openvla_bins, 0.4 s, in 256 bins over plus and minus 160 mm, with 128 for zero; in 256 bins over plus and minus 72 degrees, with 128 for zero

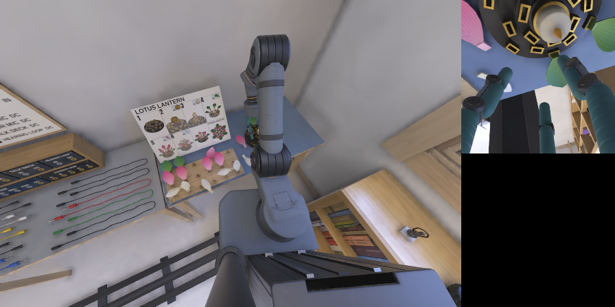R 156 -92 817, 24 75 62, 66 -59 46, 70. Base. Head -4 61. Camera 759, 0 -48 -87

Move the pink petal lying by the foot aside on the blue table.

67 118 156 145 91 101 143 128 128 128 128 128
